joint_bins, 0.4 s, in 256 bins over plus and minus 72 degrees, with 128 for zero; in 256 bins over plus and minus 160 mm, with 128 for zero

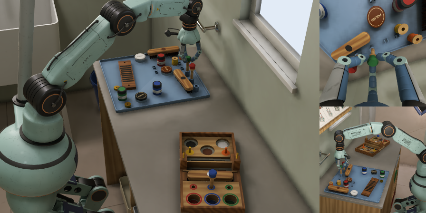R joints -20 40 54 -4 76 -13, 583 215 95, 0 0 -100, 83 56 0, 20, tips 0 -18 145, 16 9 145, -16 9 145. Torso joints 162. Base. Camera -55 -1416 1189, 24 75 -61, 95 -30 0

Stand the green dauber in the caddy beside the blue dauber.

128 127 123 128 134 128 8 128 128 128 128 128 128 128 128 128 128 128 128 128
